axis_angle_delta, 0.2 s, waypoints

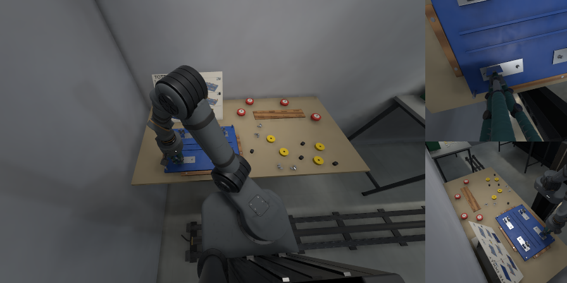R 363 320 53, 0 -2 -100, 51 -86 2, 20. Base. Camera 11 164 734, 56 -4 -83, -6 -100 0

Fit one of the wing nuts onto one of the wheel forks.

position: 0.0 -0.1 2.1; rotation: 0.01 0.02 -1.00 0.2
base: 0.0 0.0 0.0
